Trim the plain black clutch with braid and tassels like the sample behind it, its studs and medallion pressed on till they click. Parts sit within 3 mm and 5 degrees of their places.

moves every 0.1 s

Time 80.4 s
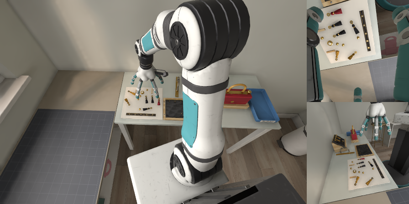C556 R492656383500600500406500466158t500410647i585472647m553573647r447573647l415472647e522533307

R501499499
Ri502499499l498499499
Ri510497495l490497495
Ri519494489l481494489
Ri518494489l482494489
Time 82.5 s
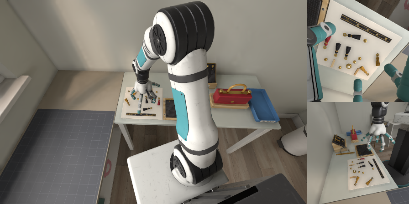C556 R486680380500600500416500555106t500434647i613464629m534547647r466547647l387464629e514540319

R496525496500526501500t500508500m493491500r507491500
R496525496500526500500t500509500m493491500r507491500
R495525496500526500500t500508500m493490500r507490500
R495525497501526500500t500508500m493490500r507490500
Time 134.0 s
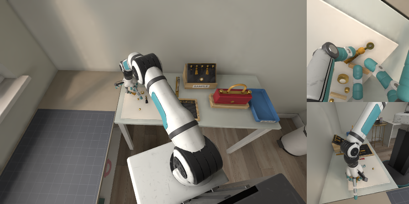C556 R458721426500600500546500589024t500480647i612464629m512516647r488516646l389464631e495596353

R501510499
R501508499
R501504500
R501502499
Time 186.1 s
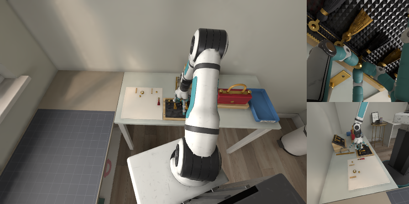C556 R551722401500600500402500522011t500487632i608465634m508511633r492511633l392465634e544571351

R501505499
R500502499
hold
R500499499
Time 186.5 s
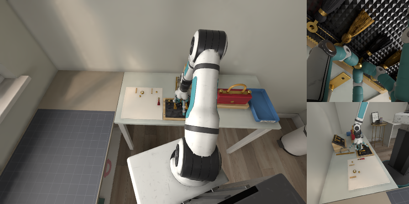C556 R551724401500600500402500522011t500487632i608465634m508511633r492511633l392465634e544572352

hold
hold
Rt500501500m499499499
Rt500499500m500499500r500499500
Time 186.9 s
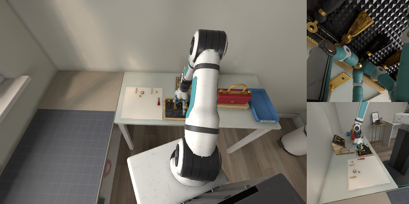C556 R551724401500600500402500522011t500487633i608465634m508511633r492511633l392465634e544572352

Rm500501500r500501500
Rm501501500r499501500
Rt500499500r499502500
Rt500498500m501501500
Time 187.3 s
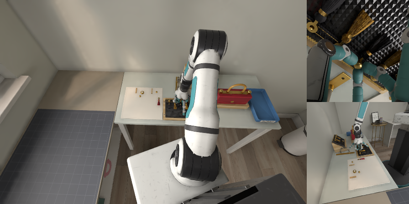C556 R551724401500600500402500522014t500485633i608465634m509512633r491512633l392465634e544572352

Rt500495500m503504500r497504500
Rt500494500i503499498m503505500r497505500l497499498
Ri504499496r497504500l496499496
Ri504499496
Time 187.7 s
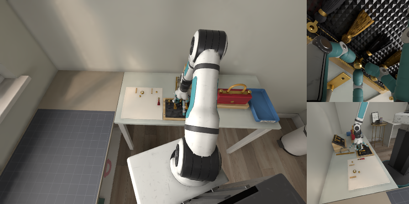C556 R551724401500600500402500522026t500479633i608465633m512517633r488517633l392465633e544572352

Rl496499496
hold
R500498499l494498494
R500496499i506498494l496498496
R500492499
R500489499l496499496
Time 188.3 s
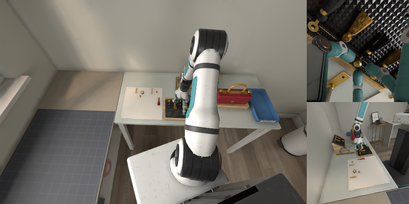C556 R551722401500600500402500522026t500479633i609465632m512517633r487517633l391464632e544571351

R499482500i504499496
R496472500500499500500
R486464502500497500500
R471460505500494500500
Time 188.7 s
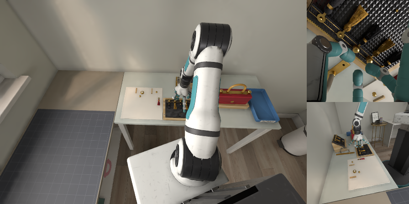C556 R548711402500600500402500520026t500479633i610465632m512517633r487517633l390465632e541563346

R456466508500492500500
R446477510500490500500
R441489511500488500500
R439497512500487501500
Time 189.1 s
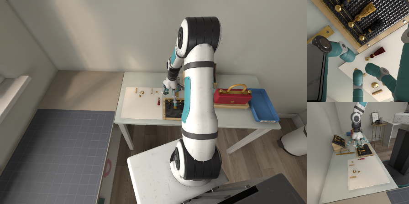C556 R526700407501600501400501505026t500479633i610465632m512517633r487517633l390465632e530558343

R439504511499488501500
R439508512500488501500
R441513511500488501500
R443516510500489500500
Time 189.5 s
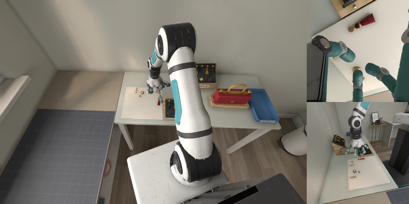C556 R500704412500600500401500486026t500479633i610465632m512517633r487517633l390465632e516565346

R448518509501490500500
R455519509501491501500
R466519507500493501500
R475518505500495501500
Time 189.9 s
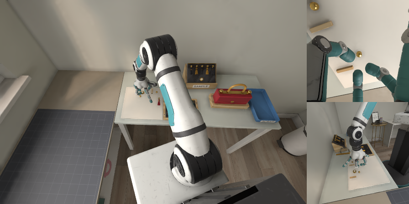C556 R480713416501600500404501473026t500479633i610465632m512517633r487517633l390465632e505577350

R484515502501497501500
R493511501
R499506500500499501500
hold
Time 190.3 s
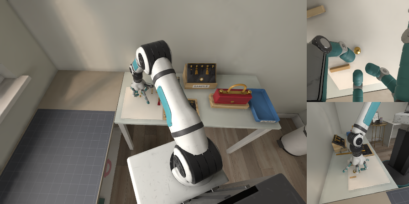C556 R475718417500600500405500470026t500479633i610465632m512517633r487517633l390465632e502582351

R501499500
hold
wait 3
R502498500
hold
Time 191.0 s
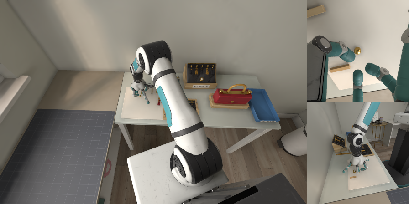C556 R475718417500600500405500470026t500479633i610465632m512517633r487517633l390465632e502582352

R502499500
hold
hold
R501502499
R501505499
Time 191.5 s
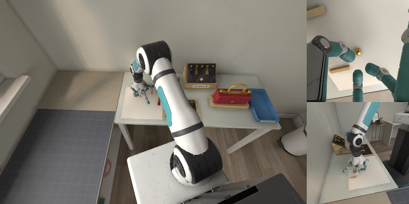C556 R475719417500600500405500470026t500479633i610465632m512517633r487517633l390465632e502582352

R501510500
R501513500
R502515499
R501513499
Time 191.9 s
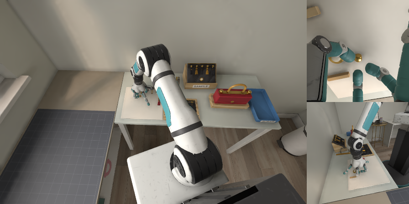C556 R475725417500600500405500470026t500479633i610465632m512517633r487517633l390465632e502586353

R501510499
R501507499
R501505499
R501503500
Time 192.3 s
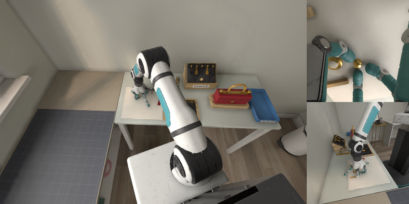C556 R475728417500600500405500470026t500479633i610465632m512517633r487517633l390465632e501589354

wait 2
Rt500502500i503499497m499498500r501498500l497499497
Rt500505500m497495500r503496500
Rt500505500r503496500
Rt500505500m497495500r503496500
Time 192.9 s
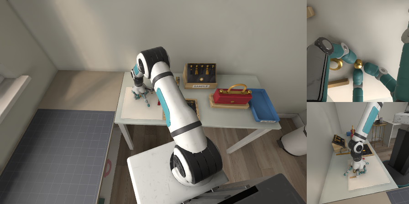C556 R475729417500600500405500470019t500483633i610465632m510514633r489514633l390465632e501590354

Rt500505500m497495500r503495500
Rt500505500m497495500r503495500
Rt500503500m496495499r503495499
Rt500501498m499498498r501499498
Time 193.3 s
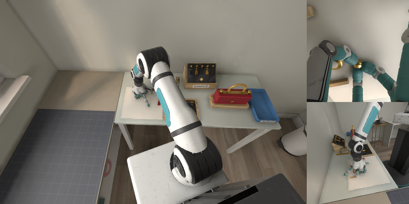C556 R475728417500600500405500470011t500487634i610465632m508511634r492510634l390465632e501590354

Rt500502497i501499499m498498497r502499497l499499499
R501496499i500499500r501499498l501500500
R502490499i499500501r501499499l501500501
R505482499501501500500t500502499m499498499
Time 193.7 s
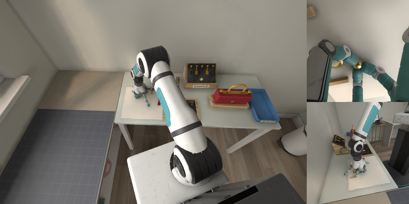C556 R475727417500600500405500470011t500487632i609464632m508511633r492511633l392465634e502588354

R511476497500502500500
R521472496500504500500
R532471494500505500500
R544470492500507500500i499501501l501500500
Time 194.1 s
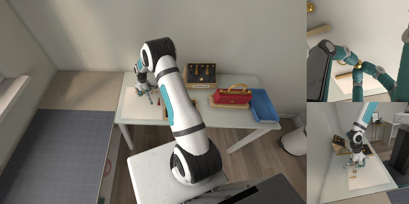C556 R484716415500600501403500475011t500487633i609464633m508511633r492511633l392465633e507577351

R553472490499509500500
R558475489499510500500
R560479489500510500500l503501503
R562483489500510499500
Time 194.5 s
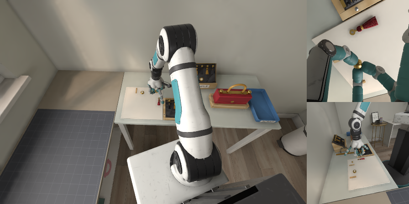C556 R508705411499600501401499489011t500487633i608465634m508511633r492511633l393465634e520564346

R563486488499511499500
R563489488500511500500l499500499
R563493488500511500500
R562499488499510499500
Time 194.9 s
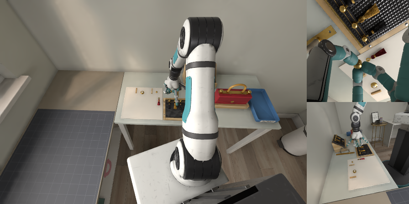C556 R535700406499600501400499506011t500487633i608465634m508510633r492511633l396466637e535557343

R559505489499510499500
R552513490500509499500
R542519492500507499500
R528522494500505499500
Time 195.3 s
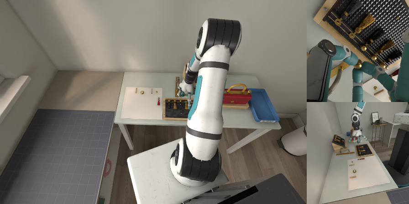C556 R558706402500600500402500519011t500487633i608465634m508510633r492511633l396466637e546560344

R515522496500503500500
R506517498
R502511499
R500504499501500499500
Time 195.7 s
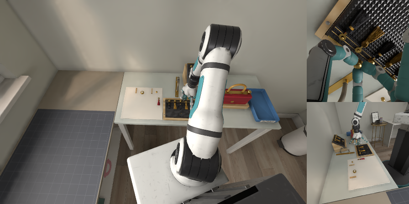C556 R562714401499600499402499521011t500487633i608465634m508510633r492511633l396466637e550566347

R500500499
hold
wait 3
R499499499
hold
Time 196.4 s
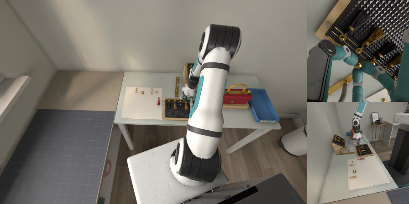C556 R562714401500600500402500521011t500487633i608465634m508510633r492511633l396466637e549565347

R499499499
hold
hold
R500502499
R500506499
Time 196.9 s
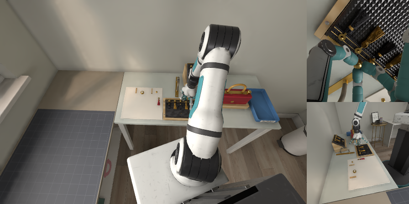C556 R562714401500600500402500521011t500487633i608465634m508510633r492511633l396466637e549566347

R500510499
R499513499
R499513499
R500511499
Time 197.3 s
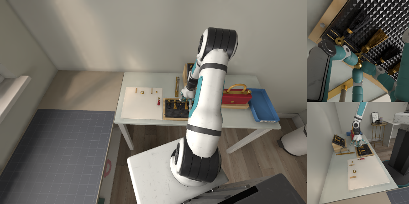C556 R561720401500600500402500521011t500487633i608465634m508510633r492511633l396466637e550570350

R501508499
R500507499
R500505499m499498498r501500500
hold
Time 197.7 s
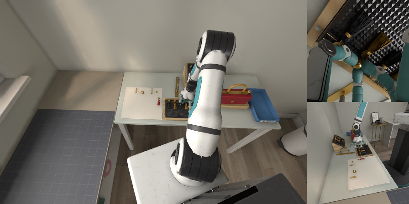C556 R561724401500600500402500522011t500487633i608465634m508510633r492511633l396466637e550572351

R500500499
hold
hold
Rl497499498
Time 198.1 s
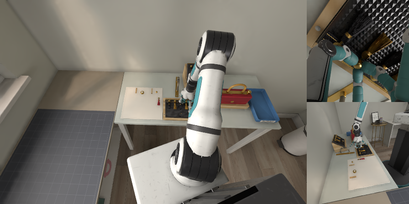C556 R561724401500600500402500522011t500487633i608465634m508510633r492511633l396466637e550572351

Rt500501500m500499500l499500499
R500499499t500499500m500501500r500501500l501500500
Rr499501500l501500501
R500499499t500499500m501501500r499501500
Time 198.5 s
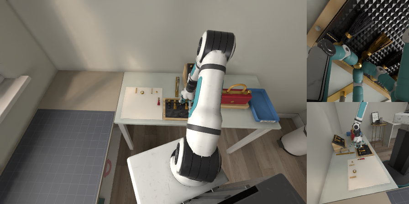C556 R561724401500600500402500521013t500486633i608465634m509511633r491512633l396466637e550572351

Rt500499500m501501500r499501500
Rt500496500m502503500r498503500
Rt500493500i502499498m504505500r496505500l497499498
Rt500495500i503499497l494498495
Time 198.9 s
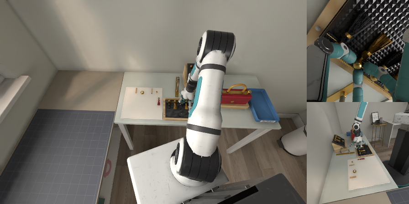C556 R561724401500600500402500522022t500481633i608465633m511515633r489515633l395466636e550572351

Ri504498496m502503500
hold
Ri503499498l496499496
Rl497499497
R500497499l497499497
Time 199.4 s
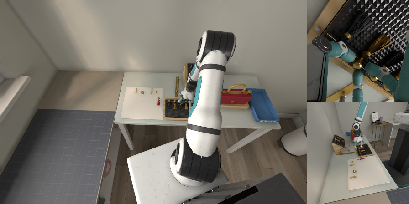C556 R561724401500600500402500522026t500479633i613463629m512517633r487517633l391464632e550572351

R500494499r500500499
R500491499i502499498
R499488500500501500500i502499498l496499496
R494483502500507500500
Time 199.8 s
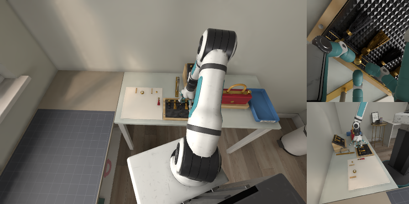C556 R561720401500600500402500522026t500479633i612463630m512517633r487517632l390464632e550570350

R487478505500516500500
R478479509500526500500
R471483513500534500500
R468486515500538500500
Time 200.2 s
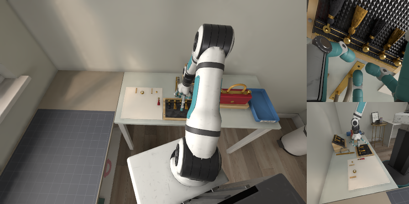C556 R552712405500600500417500556026t500479633i613463629m512517633r487517632l390464632e544565348

R467488515500540501500
R466491516500541501500
R466493515500541501500
R466495516500541500500
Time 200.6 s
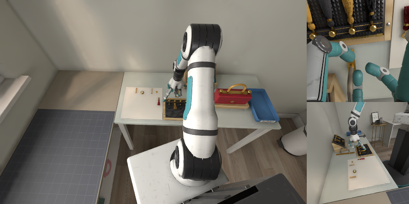C556 R538708412500600500464500593026t500479633i613463629m512517633r487517632l390464632e536565349

R466497516500542500500
R466499515500542501500
R467500515500541501500
R468503514500540500500
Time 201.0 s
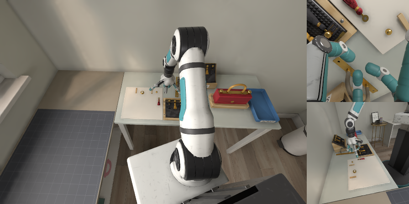C556 R523708420500600500526500597026t500479633i613463629m512517633r487517632l390464632e528569351

R469506514501538500500
R472509513501534500500
R477512511500529501500
R483515507500522501500
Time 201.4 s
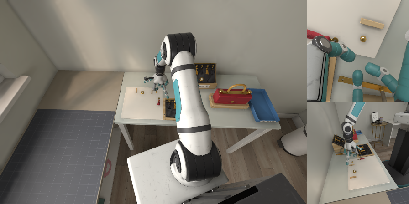C556 R511712426500600500570500571026t500479633i613463629m512517633r487517632l390464632e522577355

R488517505501515500500
R494513503501508500500
R498508500500503500500
R500503499
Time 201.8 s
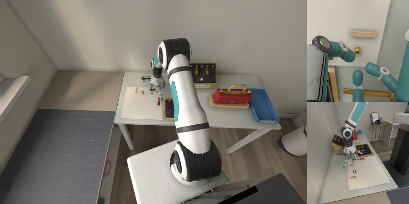C556 R507718427500600500580500560026t500479633i613463629m512517633r487517632l390464632e519582357

R501501499
hold
hold
hold
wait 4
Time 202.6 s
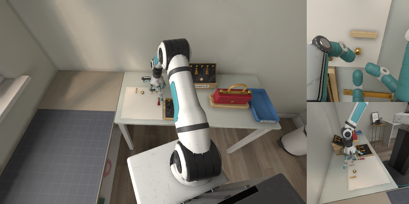C556 R507718427500600500580500560026t500479633i613463629m512517633r487517632l390464632e519583357

R501502499
R501505499
R501510500
R501514500
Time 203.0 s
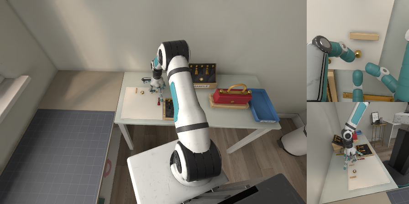C556 R507722427500600500580500560026t500479633i613463629m512517633r487517632l390464632e519585358

R501514499
R501512499
R500510499
R500508499
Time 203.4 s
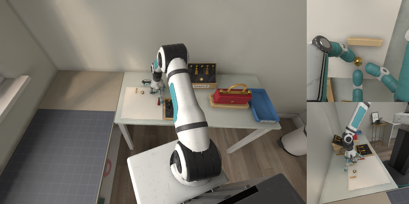C556 R507728427500600500580500560026t500479633i613463629m512517633r487517632l390464632e519589359

R500505500
R501502500
hold
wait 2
Rt500502499m498499499r501499500l498499498
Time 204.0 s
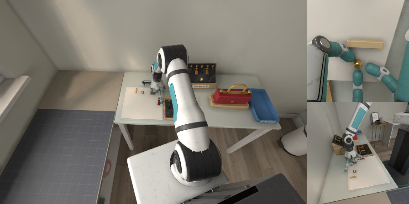C556 R507729427500600500580500560026t500479633i613463629m512516633r487517632l390464632e519590359

Rt500505500m496496500r503496501
Rt500505500
Rt500505500m497496500r503496500
Rt500505500m497495500r504495500l498499498
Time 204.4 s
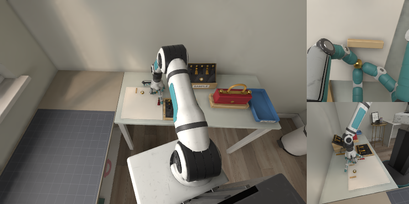C556 R507729427500600500580500560015t500485633i613463629m509513633r490513633l389464631e519590359

Rt500505500m497495500
Rt500503500m497495500r503496500
Rt500501498m499498498r501499498
Rt500502497i498501502r501498497l501500501
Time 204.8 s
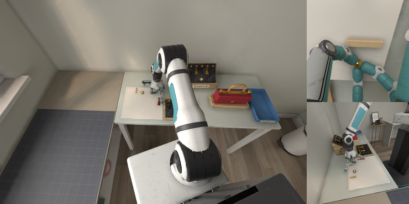C556 R507729427500600500580500560011t500486633i613463629m508511634r492511633l388463630e519590359

R500497499i496501503l502501502
R501491499i496501504r501499499l503501503
R503484498t500502499i496501503
R507478497i495502504l502501502
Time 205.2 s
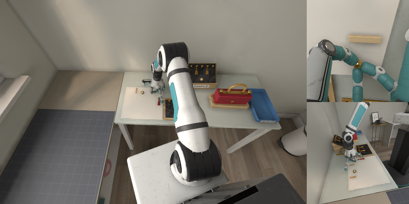C556 R508724427500600500580500560011t500487633i608465633m508511633r492511633l391464633e519587358

R516474493
R526471489500499501500
R537472485
R546475481500499500500
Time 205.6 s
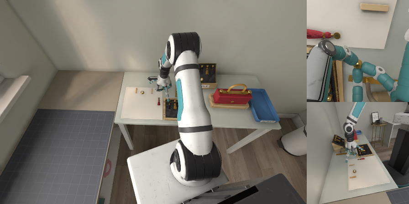C556 R521712422499600500579500561011t500487633i605466636m508511633r492511633l392465634e526575354

R552479479500498499500i499500501
R554482478500497499500
R555487477499498500500
R555491477499498500500
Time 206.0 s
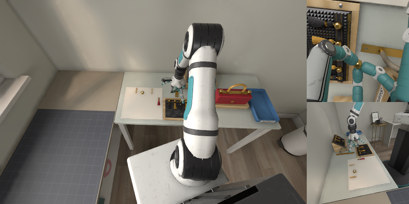C556 R544706412499600500577500563011t500487633i604466636m508511633r492511633l392465634e538565348

R555495477
R553500478500498499500
R546506481
R538511484500498500500
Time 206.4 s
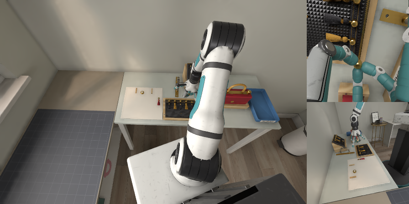C556 R565707403500600500576500566011t500487633i604466637m508511633r492511633l392465634e549562345

R527515488
R517516492
R508513496
R503509498
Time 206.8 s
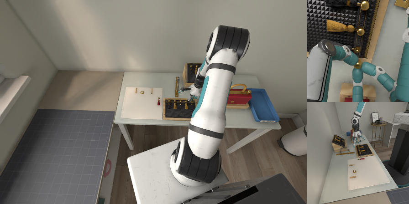C556 R572713401499600500575500566011t500487633i604466637m508511633r492511633l392465634e555566346

hold
hold
hold
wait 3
R499499499
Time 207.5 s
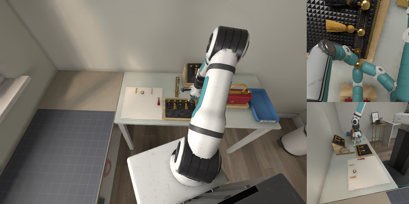C556 R572714400500600500575500566011t500487633i604466637m508511633r492511633l392465634e555567346

hold
hold
hold
R500502499
R500506499
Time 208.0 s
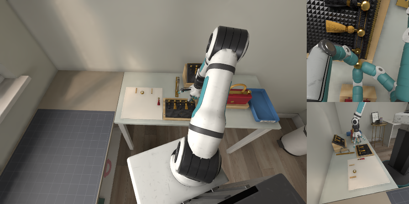C556 R572715400500600500575500566011t500487633i604466637m508511633r492511633l392465634e555567347

R500510499
R500512499
R500513499
R500511499
